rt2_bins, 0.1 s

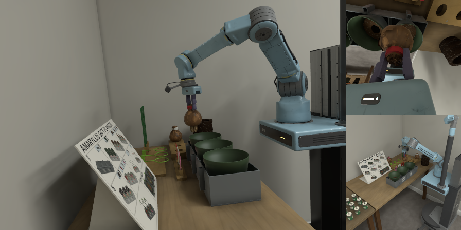R 556 48 272, 0 0 -100, 36 -93 0, 33. Base. Camera 684 1058 369, -5 -99 -12, -99 6 -9

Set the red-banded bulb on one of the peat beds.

0 124 147 128 128 128 128 160 128 128 128
